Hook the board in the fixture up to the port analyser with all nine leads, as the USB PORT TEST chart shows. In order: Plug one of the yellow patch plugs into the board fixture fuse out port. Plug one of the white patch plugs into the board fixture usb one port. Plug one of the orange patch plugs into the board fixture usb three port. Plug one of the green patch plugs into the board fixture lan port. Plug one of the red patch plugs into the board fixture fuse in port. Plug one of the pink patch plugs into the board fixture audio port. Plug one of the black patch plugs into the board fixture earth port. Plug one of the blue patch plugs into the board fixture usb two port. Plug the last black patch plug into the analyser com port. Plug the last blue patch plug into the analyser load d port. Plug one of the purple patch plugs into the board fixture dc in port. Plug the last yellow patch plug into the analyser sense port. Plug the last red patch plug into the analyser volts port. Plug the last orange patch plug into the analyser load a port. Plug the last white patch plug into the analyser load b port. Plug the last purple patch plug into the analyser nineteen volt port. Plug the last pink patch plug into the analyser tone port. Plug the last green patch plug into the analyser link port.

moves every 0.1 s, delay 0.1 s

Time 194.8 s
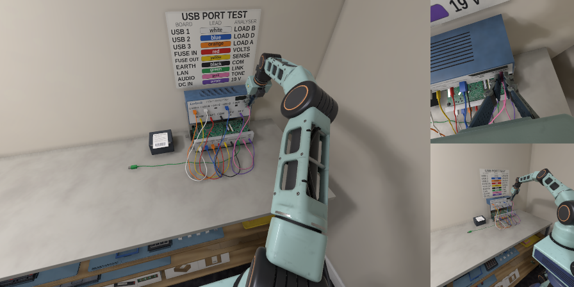C542 R547618465489588547597500523012e555552344

R500500500
R498492497499499500500
R496478492499498500500
R483472484500494500500
R463481476499488500500
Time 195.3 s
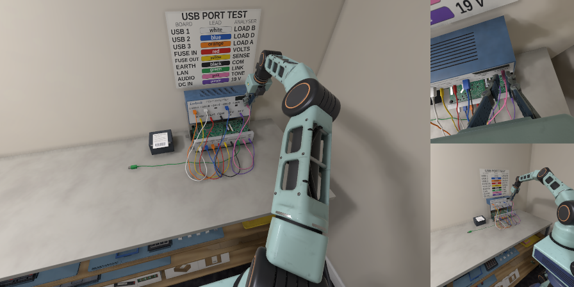C542 R546614463488588546597500524018e555550342

R447492472498484499532e499478486
R440500473498482499500e497485490
R440505474498482500500e494491495
R439507474498482500500e491493498
R439506473498482499500e490496500
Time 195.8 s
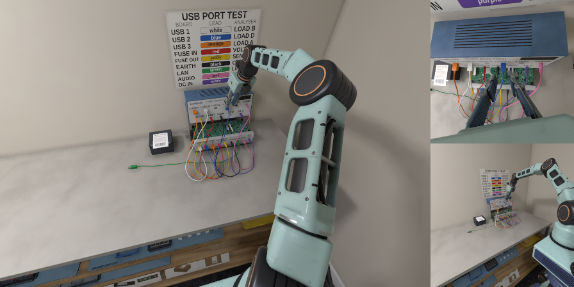C542 R520610449477589540586500550036e554539336

R441506474499482499500e488498502
R441507474499482499500e486500504
R440506474498482499500
R440507474498482499500
R441510474499482500500
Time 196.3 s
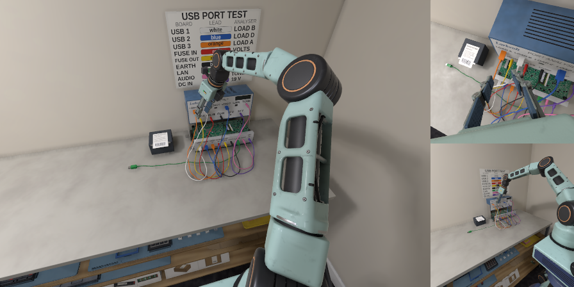C542 R486613435468590528565499576050e546537338

R442515475499483500500
R443520475499483499500
R444525476499483499500
R447528476500484499500
R448529476500484499500e473522513
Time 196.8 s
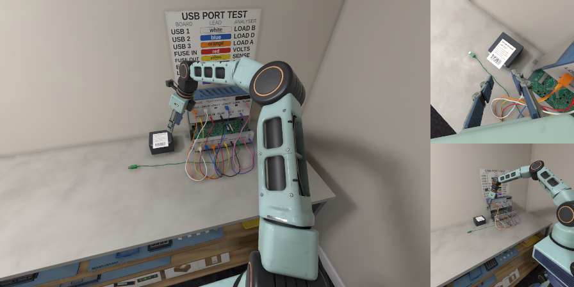C542 R452624421462592513533500594050e530545345

R448529477500485499500e470525513
R447531477500485499500
R447532476500484499500
R450535478500485499500
R454540482500487499500
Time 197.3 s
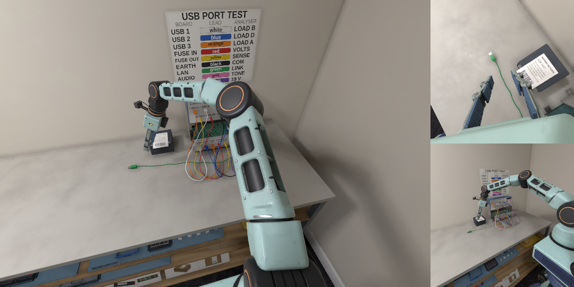C542 R426639410462593502507500600050e515557350

R460541488501491500500
R468539495501495500500
R478530501501498500500
R485520504
R492511504
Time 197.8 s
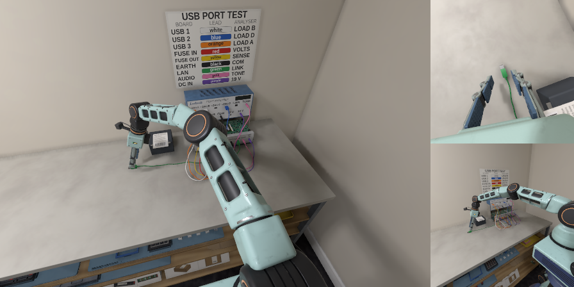C542 R406659404464593496491501600050e495576349

R496506502
hold
R499501501
hold
R500500500
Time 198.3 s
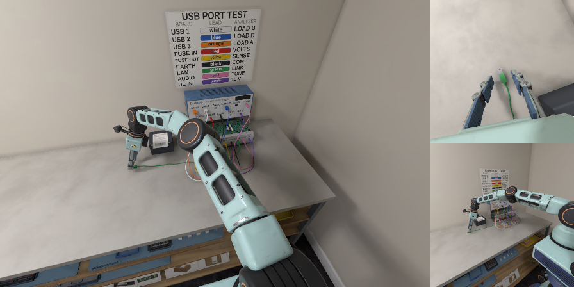C542 R403663405464593497492500600050e491580349

hold
hold
R502503501499494502474
R504507501499489504500
R504511500499492503500
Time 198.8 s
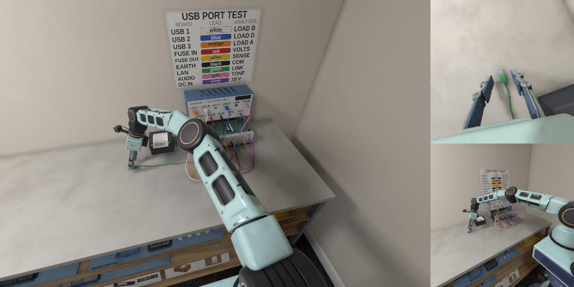C542 R404663406463593496488500599050e491581349

R501511499
R499509499
R499507500500500500460
R500504501500500500460
R500502499500500500500
